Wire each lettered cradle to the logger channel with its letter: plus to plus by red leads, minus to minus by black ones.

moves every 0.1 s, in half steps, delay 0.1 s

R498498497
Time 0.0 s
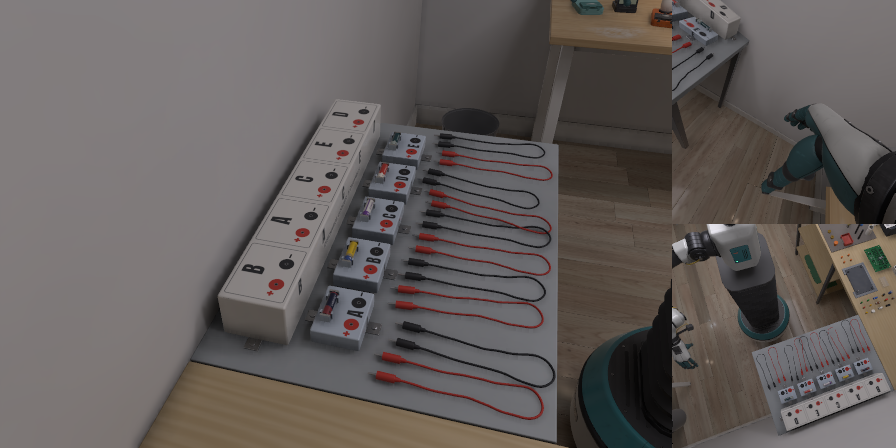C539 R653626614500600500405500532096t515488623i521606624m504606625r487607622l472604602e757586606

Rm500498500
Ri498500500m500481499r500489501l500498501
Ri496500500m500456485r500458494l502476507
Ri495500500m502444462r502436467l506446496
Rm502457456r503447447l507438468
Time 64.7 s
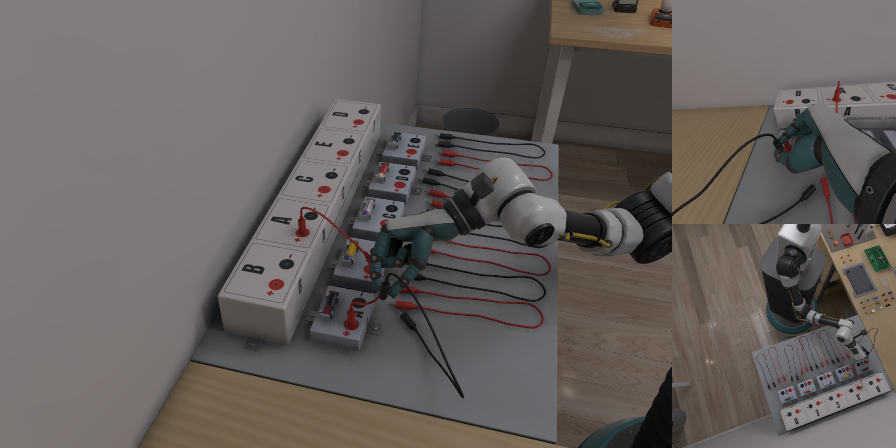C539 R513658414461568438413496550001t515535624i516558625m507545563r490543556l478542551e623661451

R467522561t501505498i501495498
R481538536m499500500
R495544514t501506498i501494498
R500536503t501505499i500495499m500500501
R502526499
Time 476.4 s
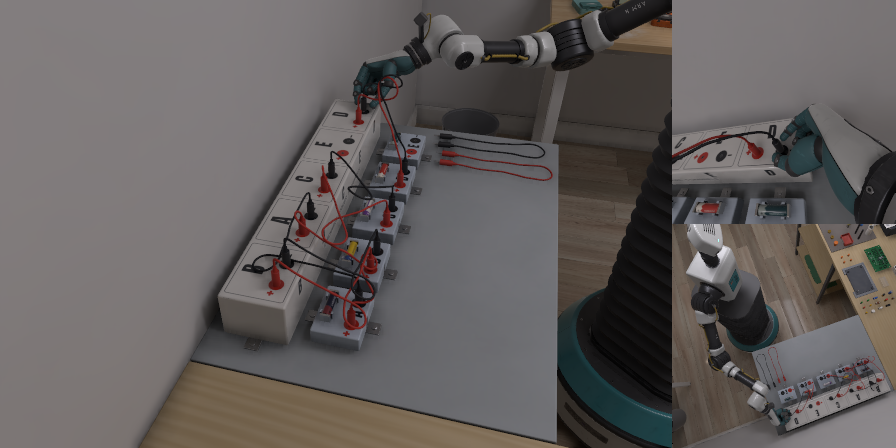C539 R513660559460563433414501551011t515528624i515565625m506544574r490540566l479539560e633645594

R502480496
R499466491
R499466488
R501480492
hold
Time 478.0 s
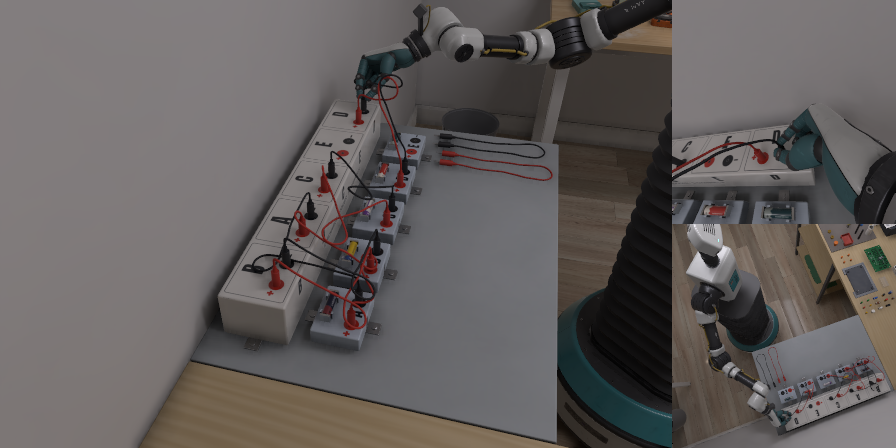C539 R513656559460563433414501551000t515536625i516556626m506544574r490540566l479539560e632643593

R503506500t502516494i503485493m500500497r500500497l500500498
R504512502500494500500t503526489i505478488l501500497
R504516502502486499500t503532485i505471484m500500497r500500497
R501520504502478499500i506471485m500500497r500500497l501501497
R500522503500478497500m500500497r500500497
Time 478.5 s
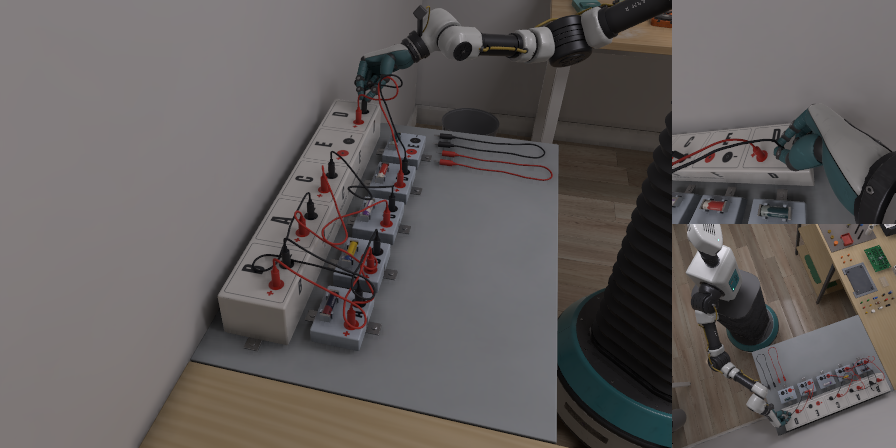C539 R513658559466562430410500543000t516538624i517554625m506544570r490540563l479539557e631642595

R503518500500502497500m500500497r500500497l500500498
R509520499500526497500i506471484m500500497r500500497l500500498
R509518496500524497500
R508518497500512497500m500500497r500501497l500501498
hold
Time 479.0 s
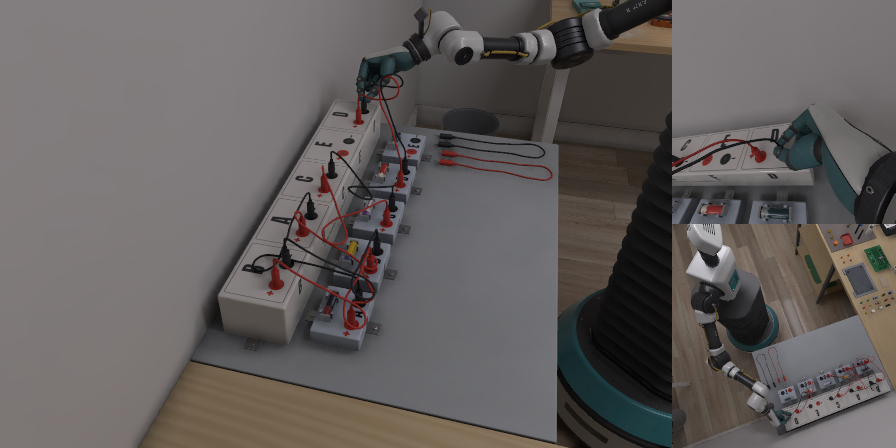C539 R513658559459562432414500551000t517538624i517553625m506544566r491540559l479540553e632644594

Rm500500497l500501498
hold
R504512499t502527488i505474487m500500499r499501500
R503500500t500513494i502489494m500499503r500499502l500500502
R505494504t498495499i499507499m500499507r500499506l500499504
R511492512t498489500i498513500m500499509l501498507
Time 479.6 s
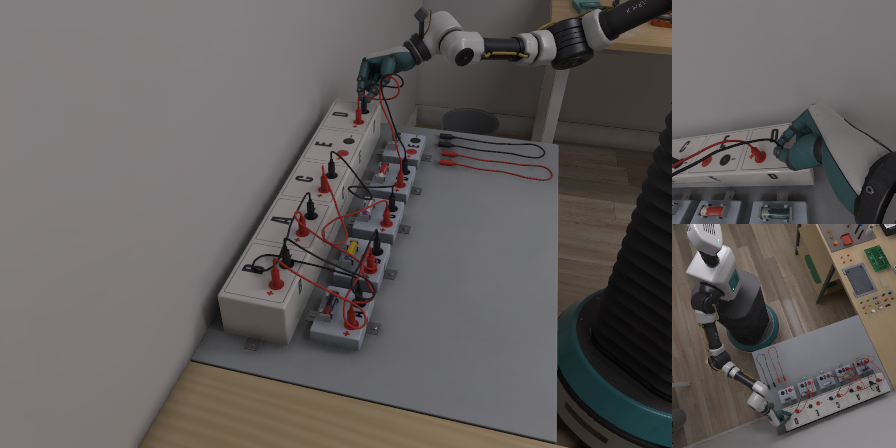C539 R513658559460562433414501552000t517538624i517554625m506544565r490540558l478541553e632644594

R518486524t498488501i498514501m500500507l500499506
R524478537m500500504r500500502
R529464543t500497500i500503500r500500502l500500502
R531452547m500500501
R526452536i500499500r500500502
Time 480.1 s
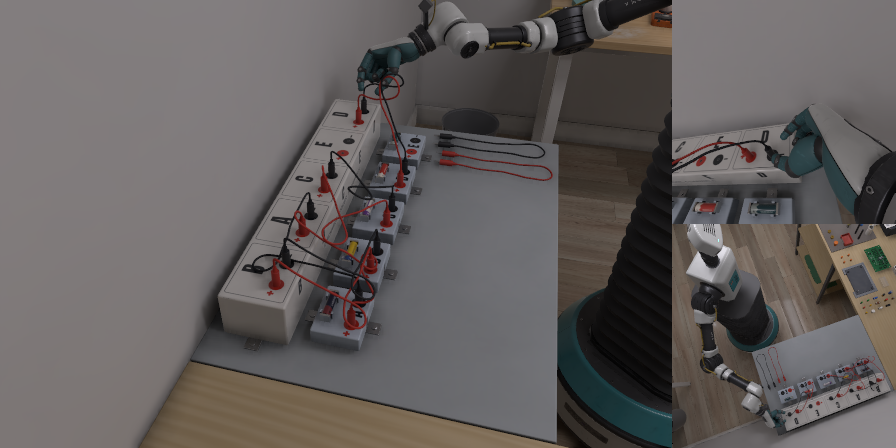C539 R517653568460562433415501552014t515526624i515567625m506543574r490540564l478539560e637634610

R516472516
hold
hold
hold
R508498494510492500500
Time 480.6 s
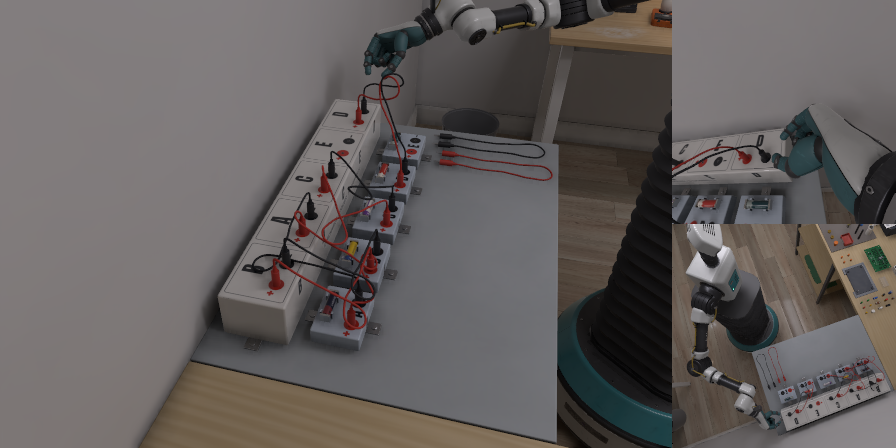C539 R520649571460562433414501552013t515527624i515567625m506543574r490540566l479539560e638629615

R515498487520484503500
R524498475532474507500
R533500467543466508500
R536502462549462509500
R536502462547460511500
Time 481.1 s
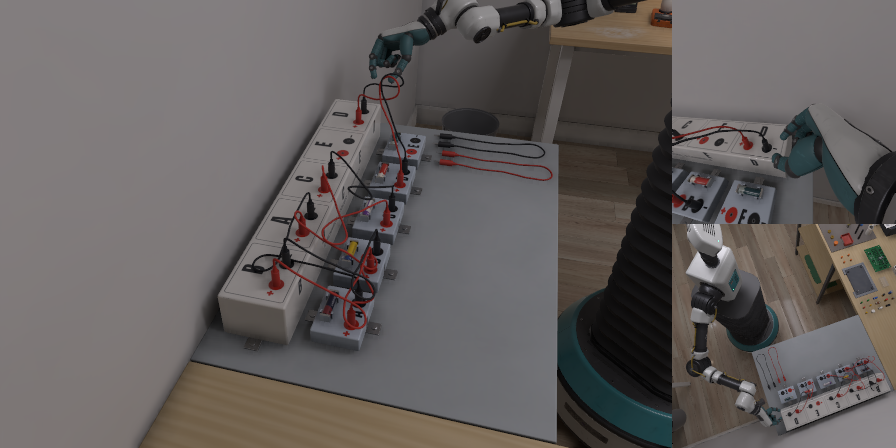C539 R526650565471579446405484527013t515527624i515567625m506543574r490540566l479539560e638628616

R536502462547460513500
R536502462547460513500
R538504460547460513500
R538504460545458515500
R540504459544458517500
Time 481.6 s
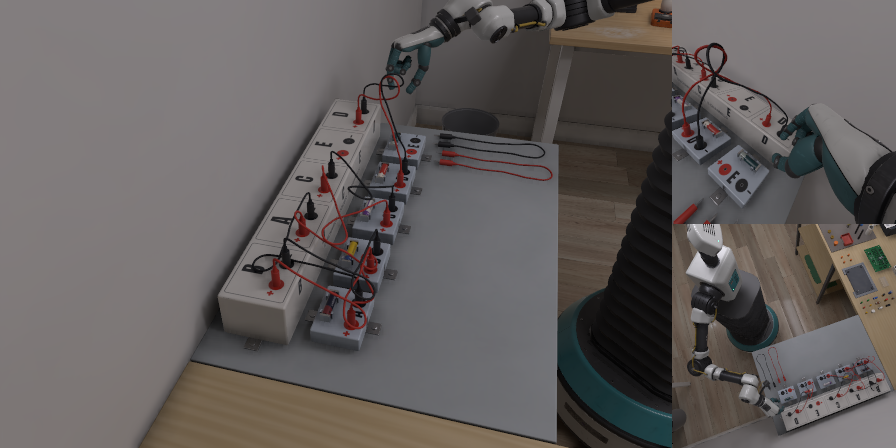C539 R535652556475593473406470482013t515527624i515567625m506543574r490540566l479539560e639631614

R540504459544458517500
R541508461543458518500
R541510461544458520500
R542514460544460520500
R542518460542460521500
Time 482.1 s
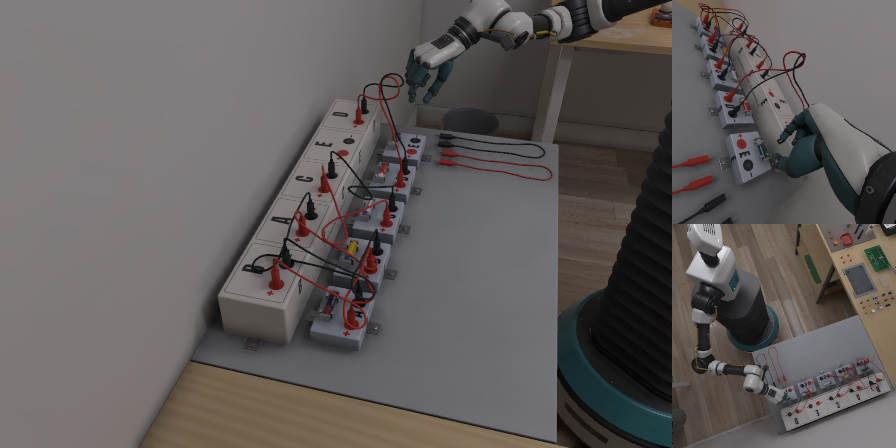C539 R545655547464593500426471439013t515527624i515567625m506543574r490540566l479539560e641640609

R542526460544460523500
R544534461544460523500
R544544461542460524500
R542552462542460524500
R538556468536466523500
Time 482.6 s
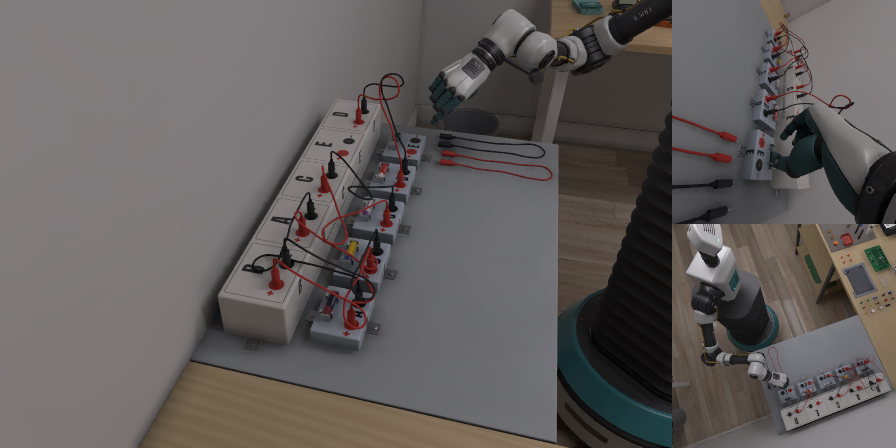C539 R554664539445582516455486412013t515527624i515567625m506543574r490540566l479539560e651657596

R531552475528472519500
R522548482521480512500
R512540489512490506500
R506528495505496504500
R503516498
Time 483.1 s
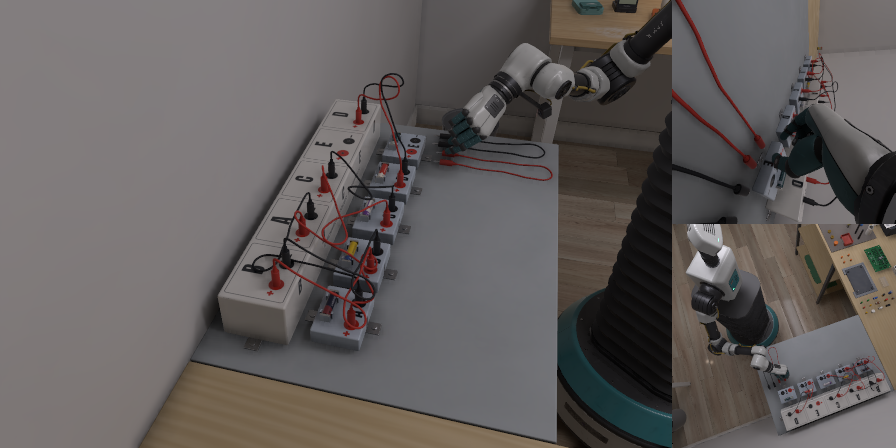C539 R559676534432571519473500404013t515527624i515567625m506543574r490540566l479539560e660665588

R502504499
hold
hold
R499508498
R496520498499500498500
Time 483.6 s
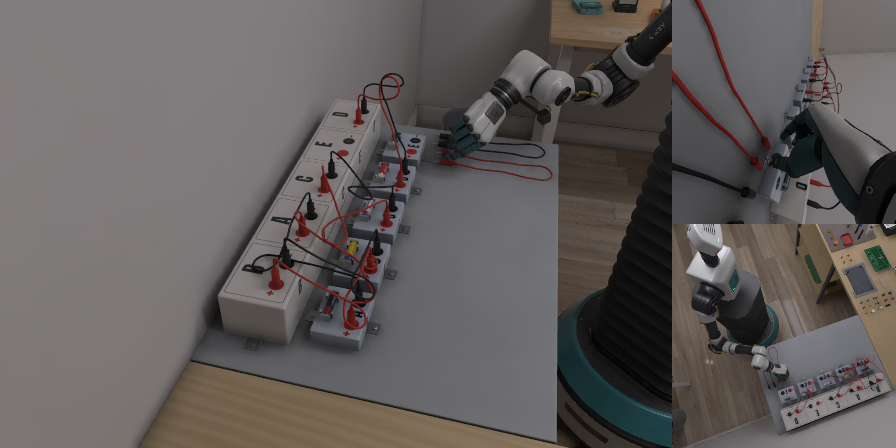C539 R559679534432571519473500404013t515527624i515567625m506543574r490540566l479539560e661665587

R495524496
R498520497
R500518497
R502514499
R502508499
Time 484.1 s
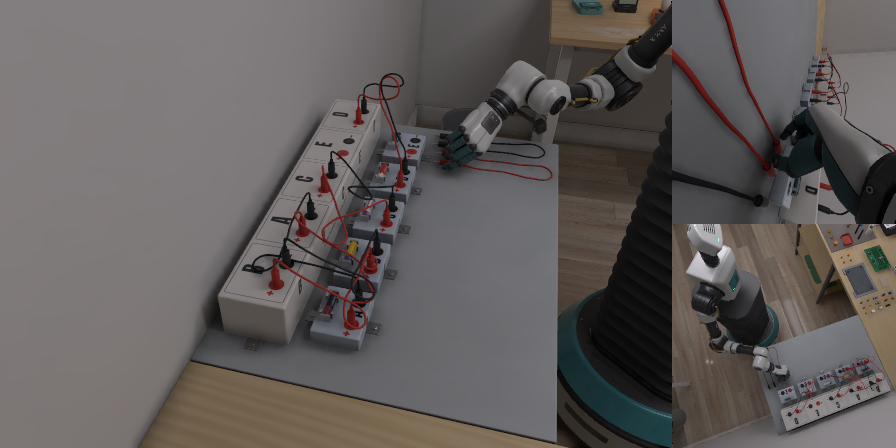C539 R558684534432571519473500404013t515527624i515567625m506543574r490540566l479539560e662667585

hold
R503502500500500500500
Rt501500501
hold
Rt501504501i501495500
R502504499t501505500
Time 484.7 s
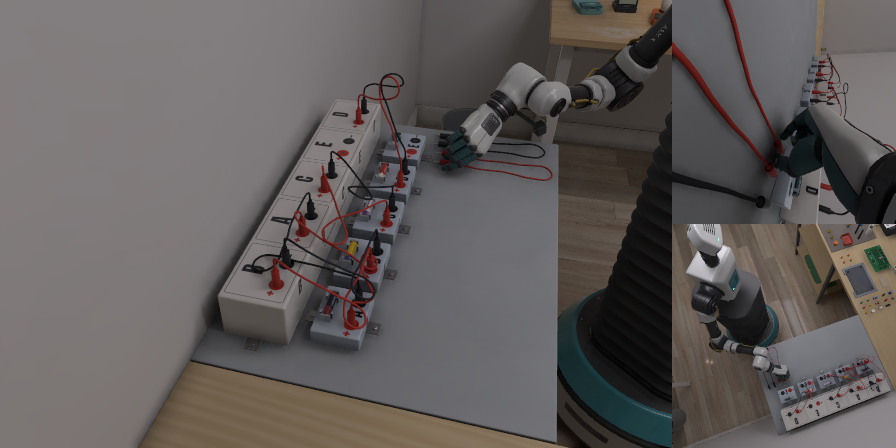C539 R558684534432571519473500404012t514528625i515567626m506543574r490540566l479539560e663667586

Rt501506500i501494500
Rt501507500i501493500
Ri501493500
Rt501506499i501492499
Rt500506499i501490499
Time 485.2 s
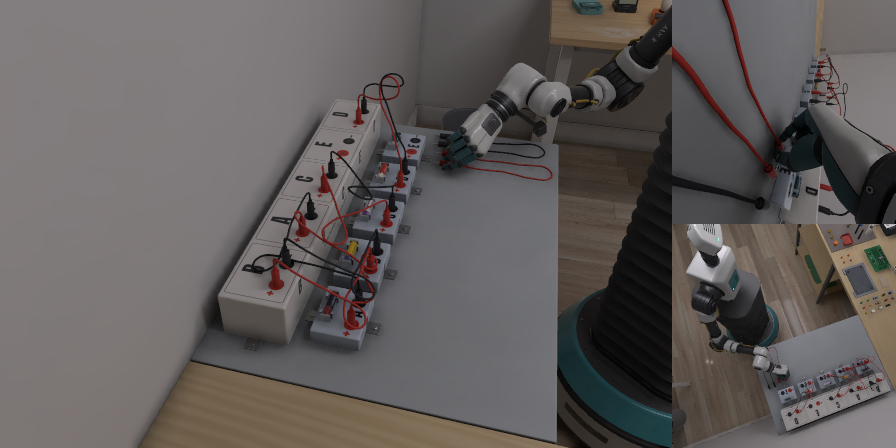C539 R558684533431570518473499404002t515535625i515562627m506543574r490540566l479539560e663667585

Rt500506500i501490499
Rt501506498i502490497m500500499l500500499
Rt502512496i503484494m500500497r500501498l500500497
Rt503518493i504479491r500500497l501500497
Rt502517493m500500497
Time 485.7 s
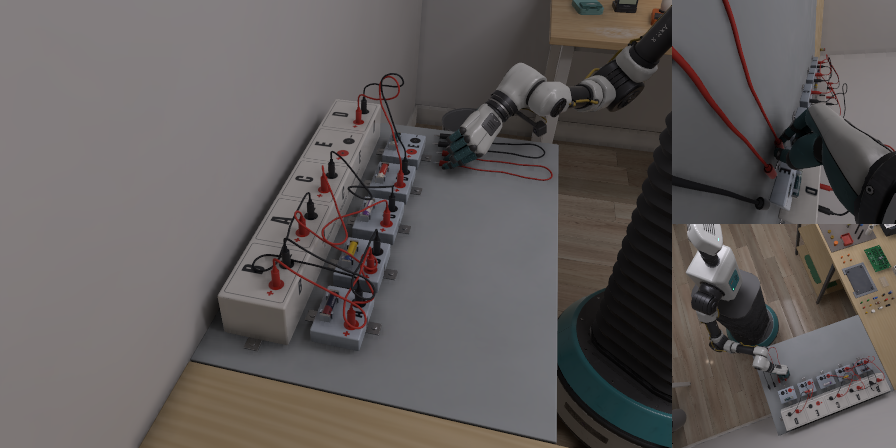C539 R558684533431570518473499404000t515537625i515559626m506543572r491540564l479539558e663667585

Rt502518493i504479492m500500497r500500497l501501497
Rm500500497r500500497
Rm500500497
Rm500500497r499500497l500500498
hold
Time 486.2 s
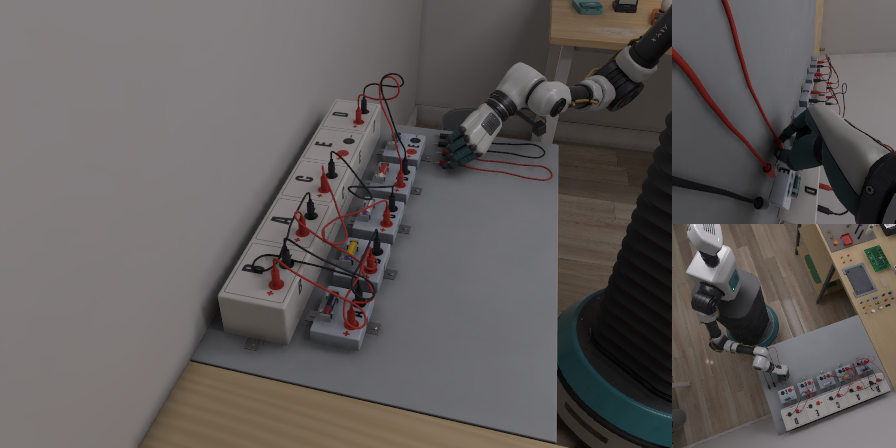C539 R558684533431570518473499404000t515538624i517559627m506544568r491540561l479540555e663667585

Rm500500497r500501497l500500498
R504500502
R504488502499500496500
R500470503491500484500t503518494m500501498r499501499l500501499
R494454505480500472500t503515495i501481493r499501499
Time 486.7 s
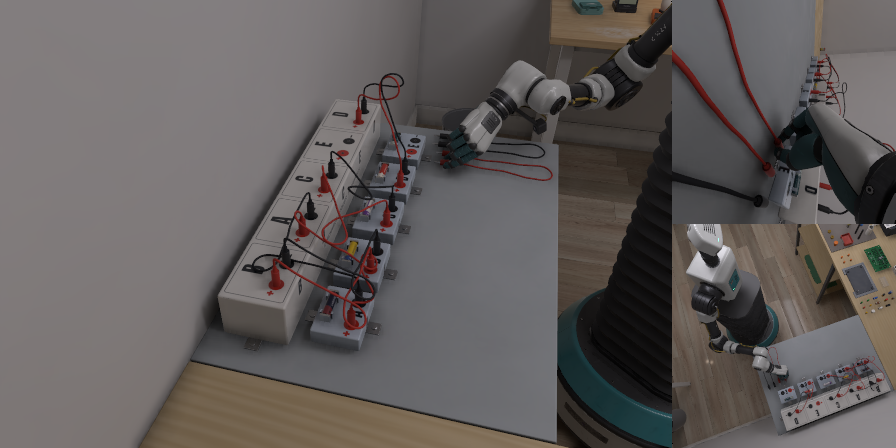C539 R558682534435574517473498404000t515538624i518559627m506544565r490541557l479540552e660665588

R487452507465504466500t503514496i500483494m500501498l500501499
R484458509455508461500t503513496i500485495r500501499l500501499
R481464508449512460500t502515495i501484494r500501499
R481466508447516464500t502514495i502486495
R481472508447522467500t501510497i502490497r500501499
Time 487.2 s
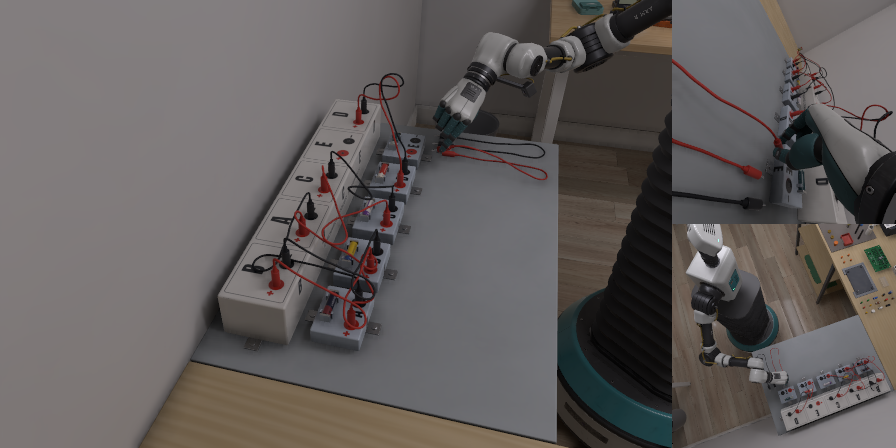C539 R554672535464592484458469415000t516536625i516558626m507545563r490542556l478542551e646647606

R481478508449524467500r500501500
R481484508451528469500m500500501
R481486508452532471500
R484490509455536471500
R484492509456540470500
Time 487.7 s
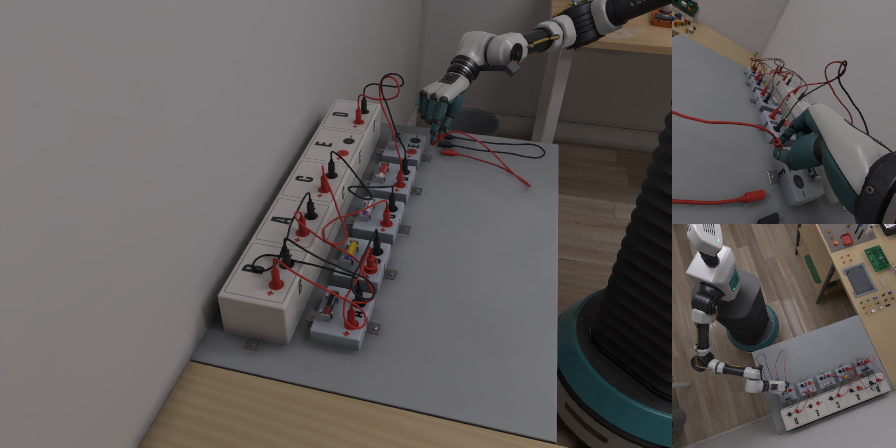C539 R549669537480586452428454448001t516536625i516559626m507545563r490543556l478542551e645640612

R484494509459544470500
R485494506465544471500
R485494503467546472500t500512496i501489496
R485494503470546472500t500511497i501490497
R485494503472550471500i501489496
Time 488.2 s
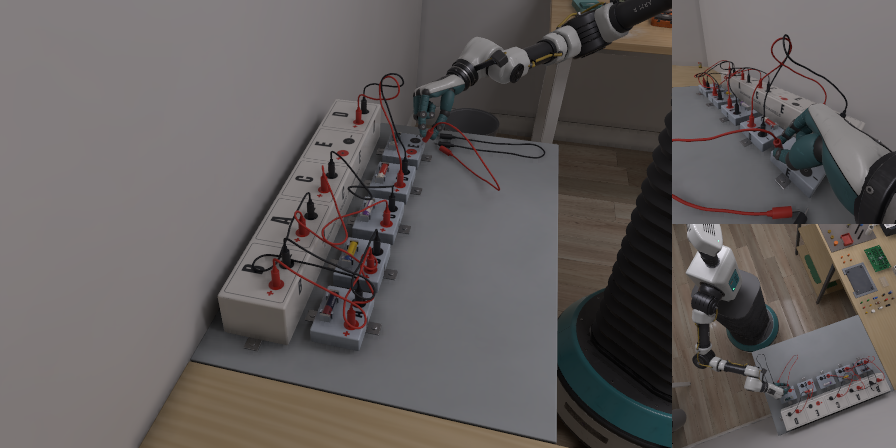C539 R545668538478575437407465490000t516536625i516559626m507545563r490543556l478542551e649647608

R484494504473552470500t501510497i502489497
R484492504476556470500t501511496
R485492503481556470500
R486498501486552471500t501512496i502487496
R487504499490546475500t501513496i502485495m500500499
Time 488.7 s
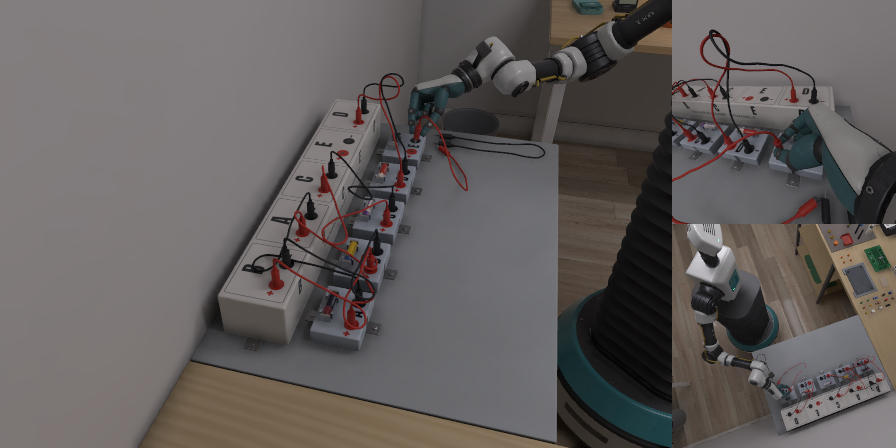C539 R540668539466570437410496544000t515537625i516559627m507545563r490543556l478542551e649656595

R493510500494530485500t501515495i502484494
R498512501t501513496i502486495
R503506500500502497500t501510497i502490497
hold
Rm500500501
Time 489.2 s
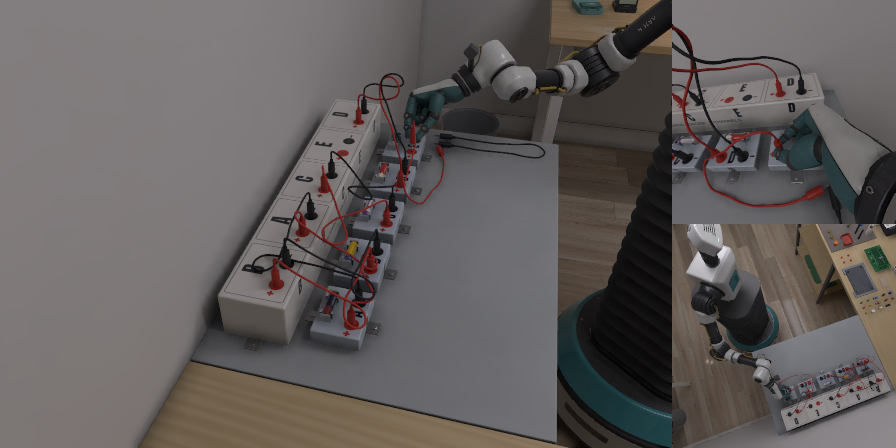C539 R539670539464571439415501552001t515536625i516559626m507545563r490543556l478542551e648659589

R502496499
hold
hold
hold
hold
